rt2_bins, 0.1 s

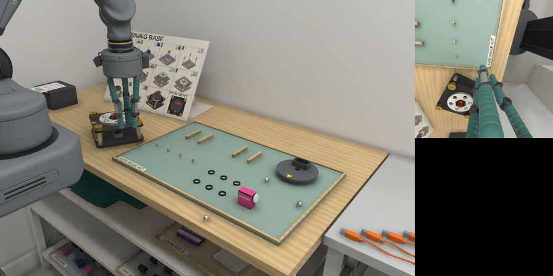R 406 119 918, 1 0 -100, -65 -76 -1, 25. Camera -171 -648 1319, 69 58 -43, 64 -77 1

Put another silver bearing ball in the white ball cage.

0 125 110 124 128 129 125 204
